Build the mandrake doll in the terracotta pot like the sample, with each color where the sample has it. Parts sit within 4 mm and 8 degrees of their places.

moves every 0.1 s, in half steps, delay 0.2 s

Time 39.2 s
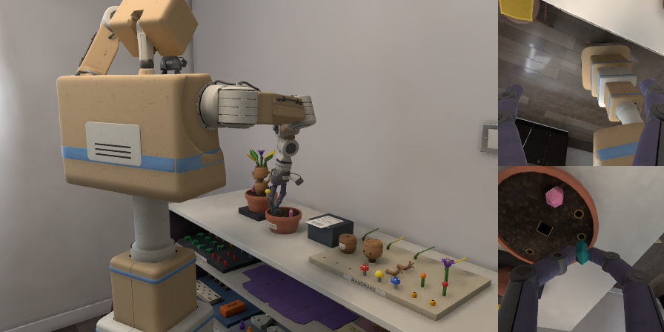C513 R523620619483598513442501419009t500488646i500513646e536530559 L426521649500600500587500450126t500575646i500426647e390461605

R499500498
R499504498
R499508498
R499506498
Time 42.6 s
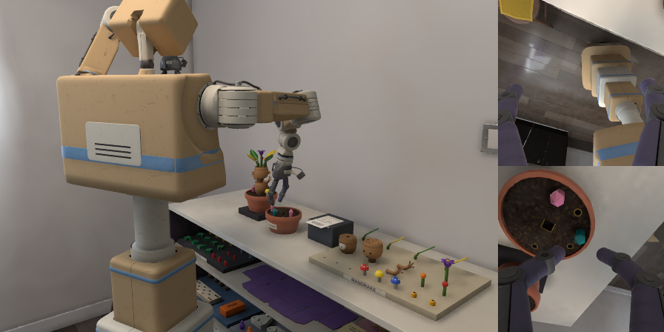C513 R525613617483598513442501419034t500474646i500525647e539526557 L426521649500600500587500450126t500575646i500426647e390461605

R568502385502492506500
R569510383501490509500
R566510385501490509500
R565508388503492508500
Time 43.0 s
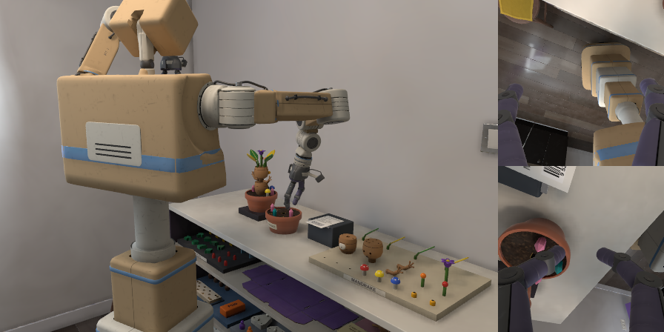C513 R538612595479597514446501416034t500474646i500525647e556524537 L426521649500600500587500450126t500575646i500426647e390461605

R567508384503492508500
R568508385502490506500
R565508388502490506500
R565508388503492508500e505494428
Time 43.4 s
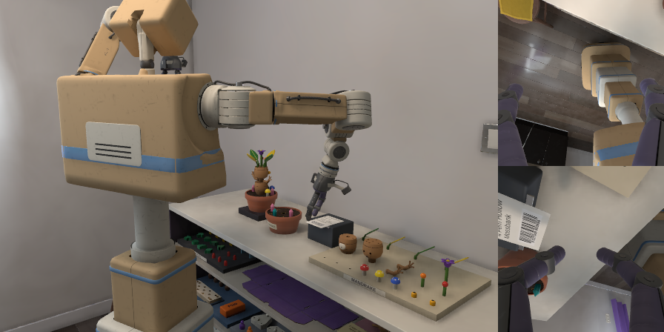C513 R555615568472595515452500412034t500474646i500525647e566525508 L426521648500600500587500450126t500575646i500426647e390461605

R565508388503492508500
R568508388503492505500
R565510388503492505500
R561514396503492505500
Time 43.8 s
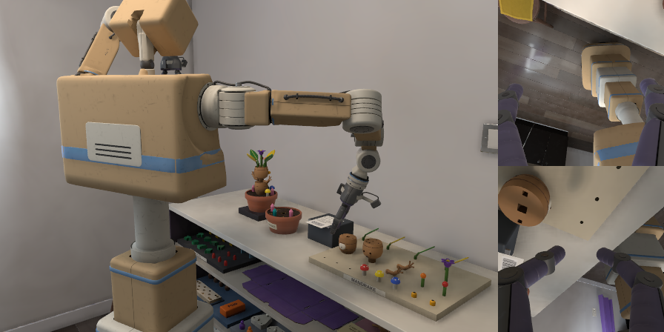C513 R567617547467593516457500410034t500474646i500525647e566525496 L426521649500600500587500450126t500575646i500426647e390461605

R556522402501494504500
R539536433501496502500
R523548459
R507544483499498498500
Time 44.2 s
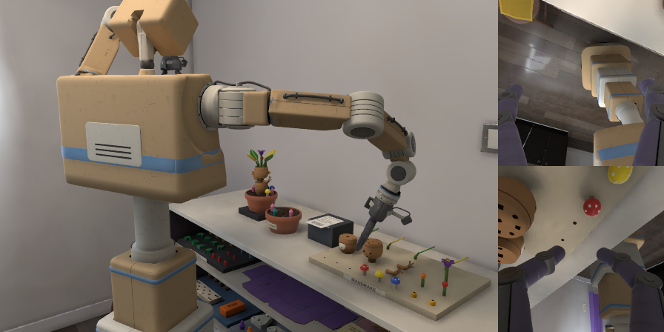C513 R581623525462591516461500408034t500474646i500525647e565528491 L426521648500600500587500450126t500575646i500426647e390461605

R498528494
R497512500
hold
hold
